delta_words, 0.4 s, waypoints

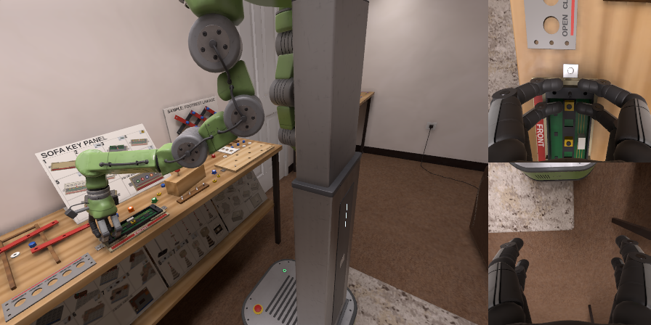R 379 705 1020, 1 100 0, -78 1 63, 126, tips 18 -74 147, 18 74 147, -18 74 147, -18 -74 147. L -498 489 547, -12 98 -15, -79 0 62, 17, tips 18 17 130, 18 -16 131, -18 -16 130, -18 16 130. Base. Camera 1330, -4 43 90, 100 9 0

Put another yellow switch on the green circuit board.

R right 0 tipaway 0i500500500m500500500r500500500 L left 1 up 13 away 1 tipaway 0 open 2t500501500i500497500m500498500r500502500 B500500500
